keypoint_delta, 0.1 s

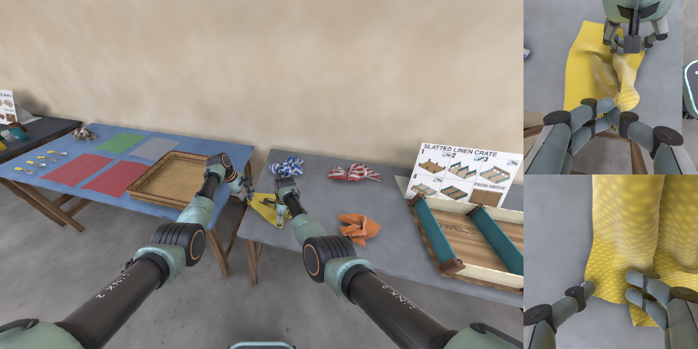R 89 723 481, 0 100 2, 21 -2 98, 34, tips 0 -26 146, 12 25 146, -12 25 146. L -54 615 533, 46 89 8, -17 18 -97, 0, tips 0 5 142, 12 -4 144, -12 -5 145. Base. Head 0 42. Camera 741, 0 67 74, 100 0 0

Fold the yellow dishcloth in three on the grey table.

R501502501501499507498500492t500505500i500495500m500496500 L500500500t500479487i500516491m500518491 B500500500
